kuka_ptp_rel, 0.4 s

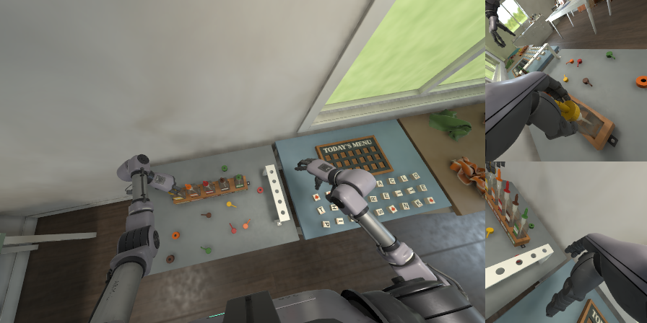R joints -27 42 131 36 -58 1, 350 -330 1092, 0 0 -100, 91 42 0, 96, tips 15 -12 123, 26 105 124, 5 106 125, -16 106 122, -40 102 103. L joints 28 13 55 42 -104 -121, 455 313 951, 0 1 -100, 43 90 1, 41, tips 15 -19 124, 23 -76 125, 5 -75 126, -12 -42 59, -28 -39 53. Torso joints 702. Base. Camera 215 -11 1789, 36 -7 -93, -20 -98 0

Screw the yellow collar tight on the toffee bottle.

R: PTP_REL {A1 0.02, A2 0.07, A3 -0.02, A4 0.03, A5 0.03, A6 0.03}
L: PTP_REL {A1 -18.31, A2 5.08, A3 24.42, A4 7.51, A5 26.42, A6 46.36}
L: GRIP(42.2)
L: SET_index({index_x 0.2, index_y 1.5, index_z 0.0})
L: SET_ring({ring_x 0.2, ring_y 1.2, ring_z 3.0})
L: SET_little({little_x 0.4, little_y 1.4, little_z 4.7})
